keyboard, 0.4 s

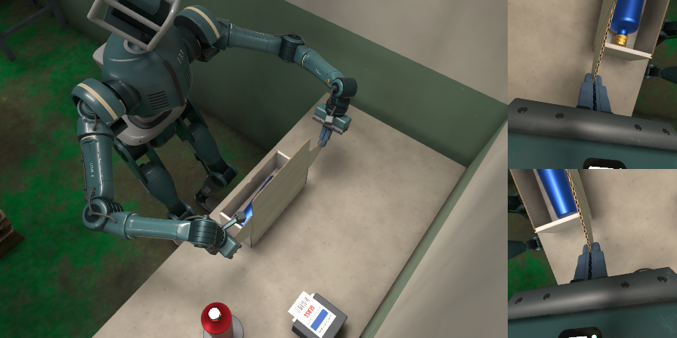R -88 1094 445, 25 93 26, 71 0 -70, 2. L 205 1093 796, -23 93 -30, -78 1 63, 2. Base. Camera 2077, -2 84 54, 100 2 0

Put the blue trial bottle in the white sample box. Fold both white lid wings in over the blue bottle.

R> a17 w25 e21 x2 L> a19 w9 q15 x1
